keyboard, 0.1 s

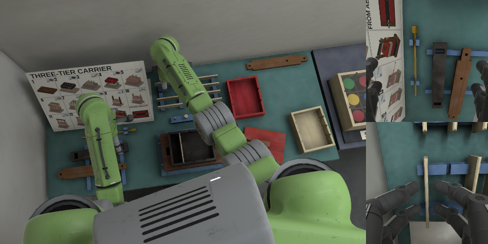R -65 1193 494, 0 100 -1, 14 -1 -99, 17, tips 18 -17 146, 18 17 147, -18 16 147, -18 -16 146. L -248 1090 264, 0 100 0, 15 0 -99, 126, tips 18 74 147, 18 -74 147, -18 -74 147, -18 74 147. Base. Camera 1235, -1 96 26, 100 1 0

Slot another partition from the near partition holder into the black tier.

R> f2 x9 thumb 0 2 0 index 0 -2 0 middle 0 -2 0 ring 0 2 0
